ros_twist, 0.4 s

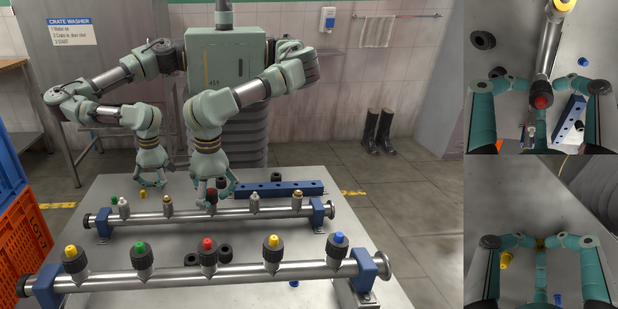R 346 -244 -1, 0 0 -100, -15 99 0, 16, tips 0 -18 132, 14 8 132, -12 7 132. L 553 -61 90, 0 0 -100, -76 -65 0, 40, tips 0 28 132, 24 -14 133, -24 -14 133. Base. Camera 1141 -34 549, -87 4 -49, 5 100 -1

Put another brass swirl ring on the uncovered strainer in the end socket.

right_twist: {linear: {x: 0.078, y: -0.012, z: 0.095}, angular: {x: 0.00, y: 0.00, z: 0.00}}
right_gripper: {position: 0.000}
right_thumb: {thumb_x: 0.000, thumb_y: 0.004, thumb_z: -0.003}
right_index: {index_x: -0.005, index_y: -0.005, index_z: -0.006}
right_middle: {middle_x: 0.007, middle_y: -0.005, middle_z: -0.006}
left_twist: {linear: {x: 0.000, y: 0.001, z: 0.000}, angular: {x: -0.01, y: -0.02, z: 2.16}}
left_gripper: {position: 0.041}
left_thumb: {thumb_x: 0.000, thumb_y: 0.000, thumb_z: 0.000}
left_index: {index_x: 0.000, index_y: 0.000, index_z: 0.000}
left_middle: {middle_x: 0.000, middle_y: 0.000, middle_z: 0.000}
cmd_vel: {linear: {x: 0.000, y: 0.000}, angular: {z: 0.000}}
